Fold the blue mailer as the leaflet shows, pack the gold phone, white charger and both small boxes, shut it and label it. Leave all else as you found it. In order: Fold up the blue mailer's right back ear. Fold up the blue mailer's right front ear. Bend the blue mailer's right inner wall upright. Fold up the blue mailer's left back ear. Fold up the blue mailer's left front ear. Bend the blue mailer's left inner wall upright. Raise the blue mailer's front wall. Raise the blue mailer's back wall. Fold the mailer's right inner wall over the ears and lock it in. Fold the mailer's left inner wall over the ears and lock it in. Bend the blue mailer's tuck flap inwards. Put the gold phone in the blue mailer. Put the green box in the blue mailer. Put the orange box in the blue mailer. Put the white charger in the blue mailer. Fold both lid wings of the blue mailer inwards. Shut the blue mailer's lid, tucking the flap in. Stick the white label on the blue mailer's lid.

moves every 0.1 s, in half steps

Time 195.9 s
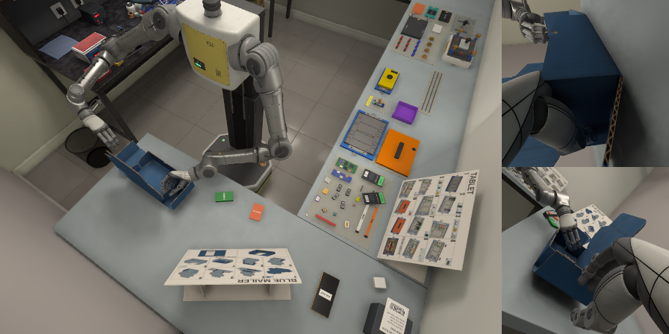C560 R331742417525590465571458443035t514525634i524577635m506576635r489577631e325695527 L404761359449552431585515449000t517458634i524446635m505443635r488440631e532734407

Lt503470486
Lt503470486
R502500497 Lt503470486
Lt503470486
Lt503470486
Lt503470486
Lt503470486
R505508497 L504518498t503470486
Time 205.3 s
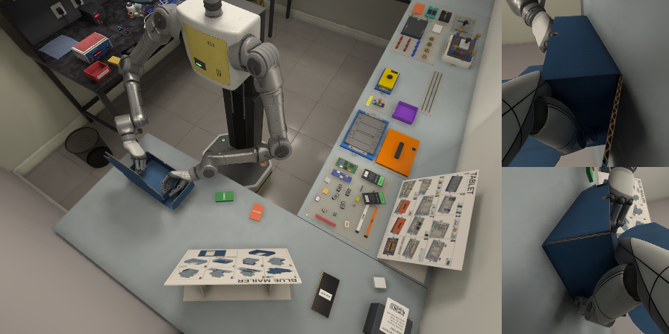C560 R357764390471575440581486444007t517541632i524565633m507565634r489568631e340716518 L404761359449551431585516449000t517458634i524446635m505443635r488440631e531734408

R490526500482504514500t500506499m500496500 Lt503471487
R492528501483502512500t500506498i500498500 Lt503471487
R492530501484500510500t500506498m499495499 Lt503471487
R492530501t500506498 Lt503471487
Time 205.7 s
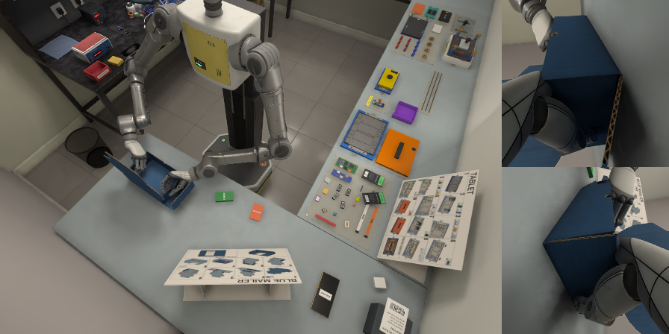C560 R357764390468571438581486443006t517542632i524564634m507565635r489568631e343719519 L404761359449551431585516449000t517458634i524446635m505443635r488440631e531734408

Rt500506498i500498499 Lt503471487
Rt500506498 Lt503471487
Rt500506498 Lt503471487
Rt500506498m500495498r500499500 Lt503471487
Rt500506498 Lt503471487
Rt500506498 Lt503471487
Rt500506498 Lt503471487
R492532501t500506498 Lt503471487
R492534501t500506498 Lt503471487
Rt500506498 Lt503471487
R492536501t500506498 Lt503471487
Rt500506498 Lt503471487
Rt500506498i499499500 Lt503471487
Rt500506498 Lt503471487r500504499
Rt500506498 Lt503471487
Rt500506499 Lt503471487
Rt500506498 Lt503471487
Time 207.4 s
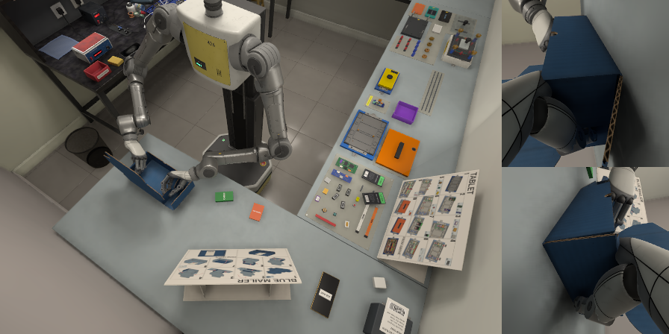C560 R357764390469572438581486443006t517542632i524563634m507565635r489568631e342719519 L404761359449551431585516449000t517458634i524446635m505443635r488440631e531734408

Rt500506498 L501518496492500507500t503471487r501505498
Rt500506498i500498500m500494498 L501516496489500507500t503471487
Rt500506498 Lt503471487
Rt500506498 Lt503471487
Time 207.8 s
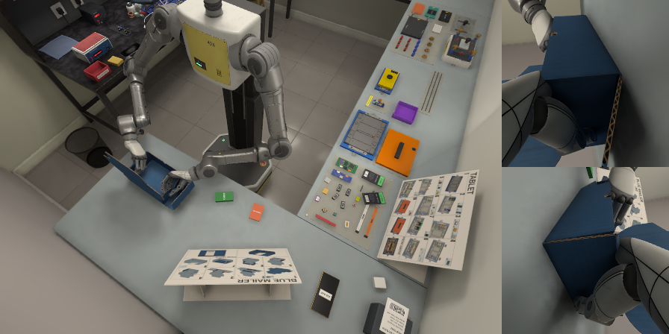C560 R357764390469572438581486443006t517542632i524563634m507564635r489568631e342719519 L404760359449551430585515449000t517458634i524446635m505443635r489440631e531734408

Rt500506498 Lt503471487r500504498
Rt500507498i500498499 Lt503471487
Rt500507498r500498500 Lt503471487
Rt500507498 L499514494488500509500t503471487
Rt500507498 L498514493t503471487
Rt500507498r500498499 L498514493488500509500t503471487
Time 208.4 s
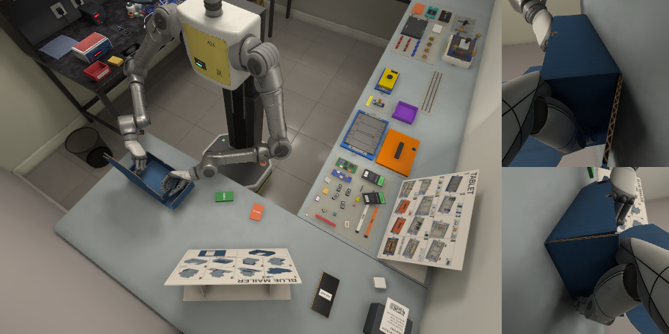C560 R357764390468571438581486443006t517542632i524563634m507564636r489568632e343719519 L404760359449549430585515449000t517458634i524446635m505443635r489440631e531735409

Rt500507498 Lt503471487
R492534501t500507498 Lt503471486
Rt500507498 Lt503471486
R490536503t500507498 Lt503476490i498512494m500508496r500503499
Rt500507498 Lt501491497i499505498m500503499r500501500
Rt500507498 Lt500501500i499500500m500499500r500499500
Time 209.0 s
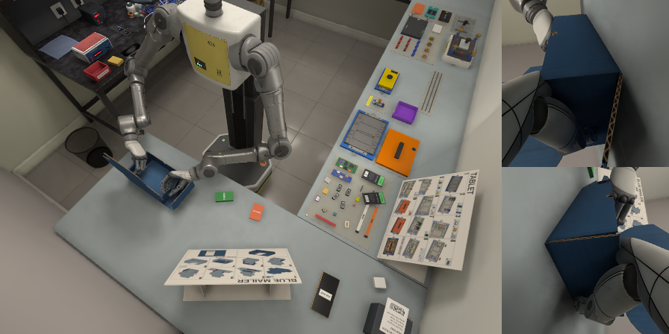C560 R357764390468571438581486443006t517542633i524563634m507564636r489567631e343720519 L404760359449549430585516449000t517458634i525445635m505443635r489440632e531735409

Li499499500
hold
Lt500500499i500499500m500499500r500499500
Lt500502500i500497500m500497500r500497500
Lt499506500i500491500m500492500r500494500
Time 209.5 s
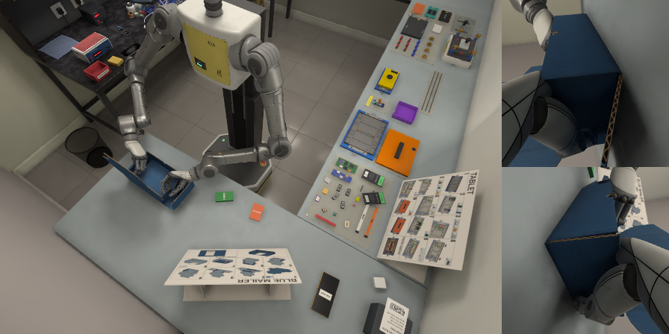C560 R357764390468571438581486443006t517542633i524563634m507564636r489567631e343720519 L404760359449549429585516449003t517461634i524443635m505440635r489438631e531735409

Lt498509500i500488500m500490500r500491500
Lt498510500i501487500m501489500r500491500
Lt498510500i501488500m501490500r500490500
Lt499506500
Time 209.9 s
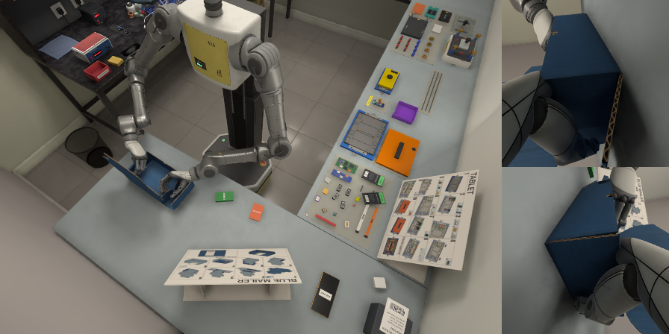C560 R357764390468571438581486443006t517542633i524563634m507564636r489567631e343720519 L404760359449549429585516449028t515472634i525428635m506427635r489426631e531735409

Lm500496500
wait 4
L499516494
L499512494
L500492497
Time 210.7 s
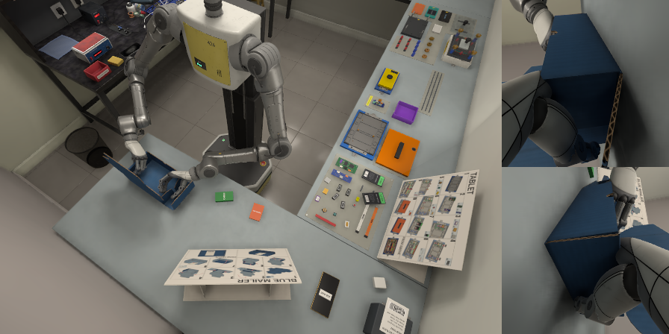C560 R357764390468571438581486443006t517542633i524563634m507564636r489567631e343720519 L404760358449549429585516450035t514475634i525424635m506423635r489423631e531735409

L500464500
L502428501
L502408504
R492536501486500512500 L502414504504500498500
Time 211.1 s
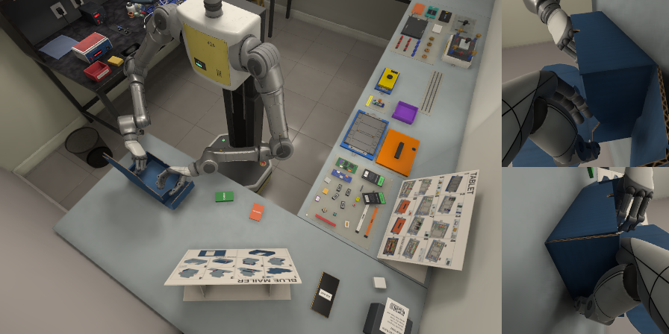C560 R357764390468571437581486443006t517542633i524563634m507564636r489567631e343719520 L405747359448545428584516449035t514475634i525424635m506423635r489423631e533733407

L502436501515498491500
L503462500522498484500
L503478500528498481500
R490536503 L504486498532496479500e487462439
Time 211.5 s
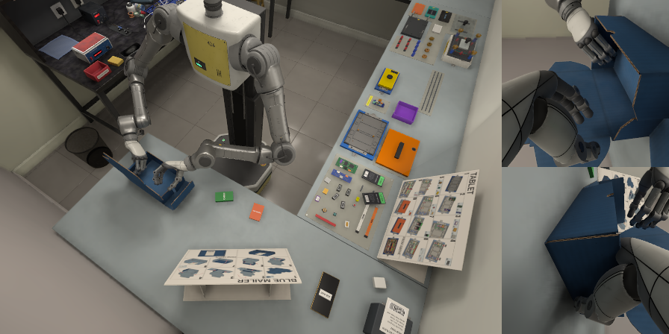C560 R357764390468571437581486443006t517541633i524563634m507564636r489567631e343720519 L406738359453559434586515452035t514475634i525424635m506423635r489423631e533726395

L504488498533496477500e482462442
L502488497533496477500
L502488497533496477500
L502488497533496477500
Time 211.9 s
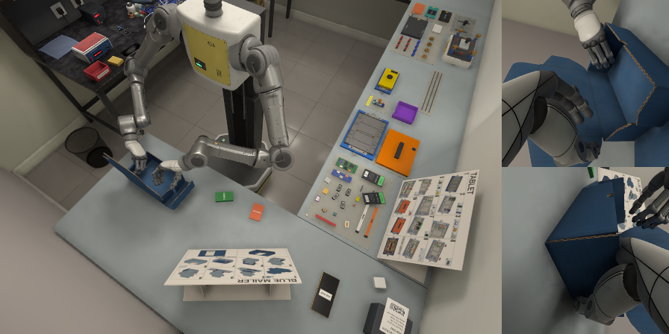C560 R357764390468571437581486443006t517542633i524563634m507564636r489567631e343719520 L408736359466579449590512458035t514475634i525424635m506423635r489423631e529718383

L504488495533496477500
L504488495533496477500
L504488495533496477500
L502488497532496479500
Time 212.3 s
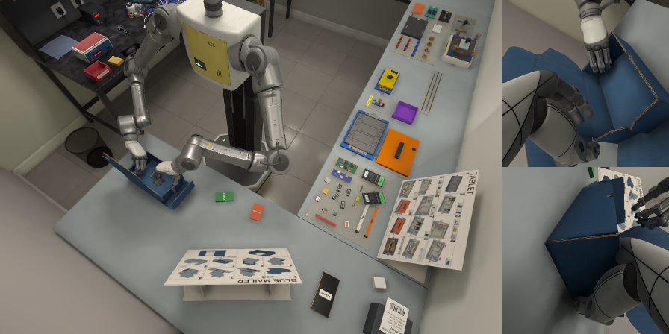C560 R357764390468571438581486443006t517542633i524563634m507564636r489567631e343719520 L409735360480593468592506462035t514475634i525424635m506423635r489423631e525709373

L504490495530496481500
L519494489527500491500
L534500483523506503500
L551506477519512518500
